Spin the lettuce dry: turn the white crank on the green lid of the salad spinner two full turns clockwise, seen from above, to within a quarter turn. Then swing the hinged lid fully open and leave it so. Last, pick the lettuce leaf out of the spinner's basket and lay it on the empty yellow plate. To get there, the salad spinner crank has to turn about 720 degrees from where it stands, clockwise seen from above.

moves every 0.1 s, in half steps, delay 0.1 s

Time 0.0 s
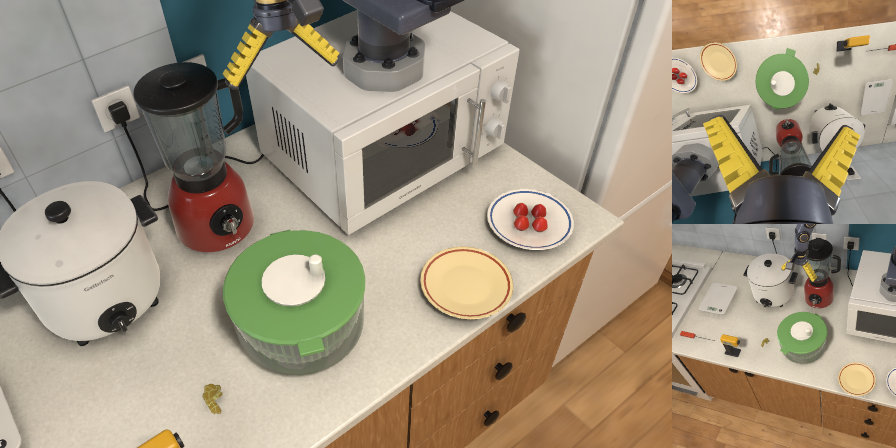C547 R477609420503598479408495461088e489534468

hold
R500504500500486500500
R500510500501464502494
R500518503504436502500
R500528503504410502495
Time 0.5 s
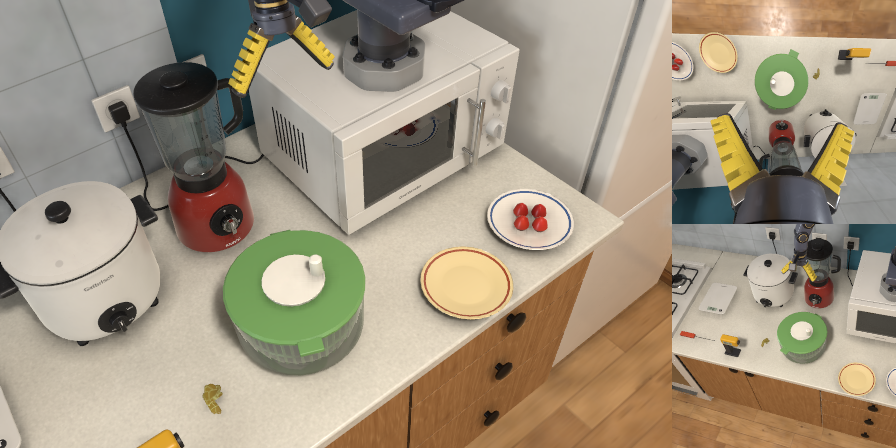C547 R477611420508598482422495437083e485536467

R500534503504396502500
R500534503503392503495
R500536503503392503500
R501540504503392503495
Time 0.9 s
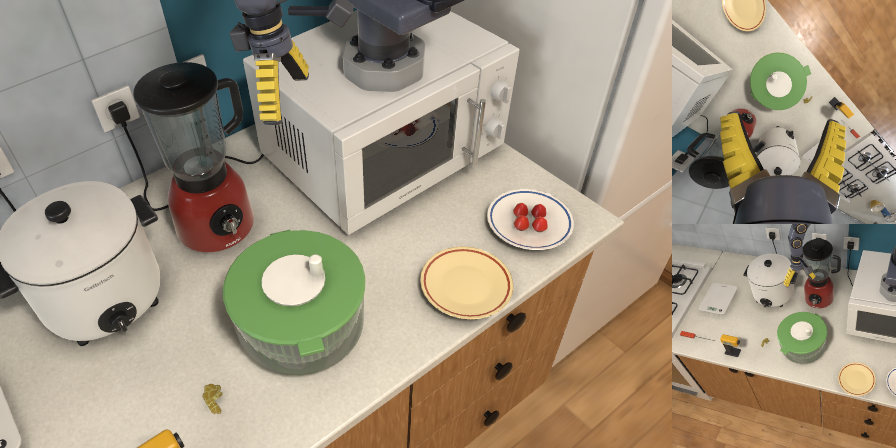C547 R477619421516599495491496400074e479543462

R501542502500392506500
R501544502500392506494
R500546503501392504500
R500548503498392504495
